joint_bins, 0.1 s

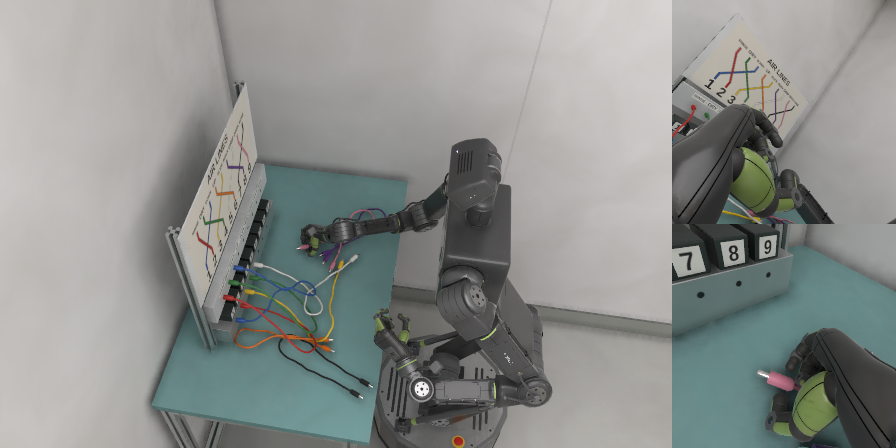R joints 20 15 -31 96 -15 -80 100, 548 -175 -4, 40 25 -88, 52 -86 0, 17, tips 17 25 106, 17 69 107, 6 44 74, -10 40 66, -22 39 59. L joints -48 14 29 134 143 -62 -30, 208 181 249, 8 -99 9, -87 -11 -49, 17, tips 17 -25 106, 17 -69 108, 6 -44 75, -10 -40 66, -21 -39 59. Torso joints 454. Base. Camera 171 1127 1746, 13 -63 -77, -98 -18 -2

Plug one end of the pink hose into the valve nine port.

128 128 128 128 128 128 128 46 128 128 128 128 128 128 128 128 128 128 128 128 128 128 128 128 128 128 128 128 128 128 45 128 128 128 128 128 128 128 128 128 128 128 128 128 128 128 128 128 128 128
